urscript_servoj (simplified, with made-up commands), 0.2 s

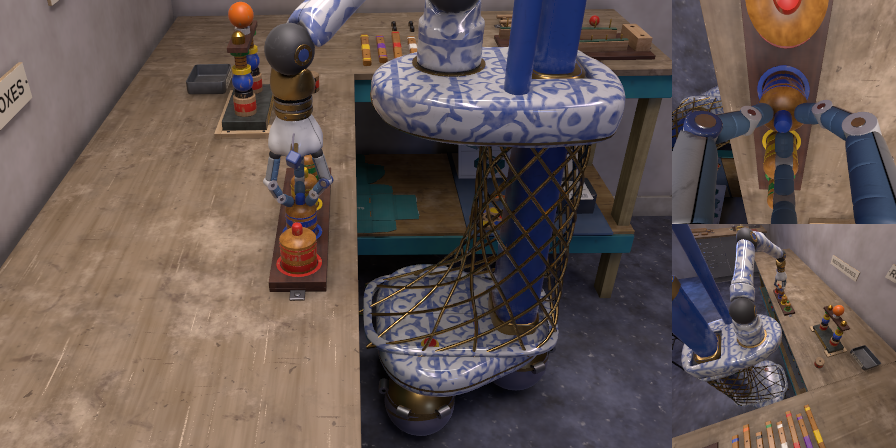R joints -77 54 -32 76 30 59 67, 355 479 932, -1 0 -100, 89 -45 -1, 22, tips 0 -20 145, 17 10 145, -15 9 145. Torso joints 591. Base. Camera 252 1452 1517, 4 -83 -55, -100 -3 -2
servoj([-1.3389, 0.9363, -0.5518, 1.3302, 0.5248, 1.0233, 1.1664])
rq_move(215)
set_thumb([0.000, -0.020, 0.145])
set_index([0.017, 0.010, 0.145])
set_middle([-0.015, 0.009, 0.145])
set_torso([0.591])
set_base([0.000, 0.000, 0.0000])

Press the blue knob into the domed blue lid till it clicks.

servoj([-1.3462, 0.9253, -0.5554, 1.3286, 0.5193, 1.0349, 1.1751])
rq_move(184)
set_thumb([0.000, -0.031, 0.147])
set_index([0.027, 0.016, 0.147])
set_middle([-0.026, 0.015, 0.147])
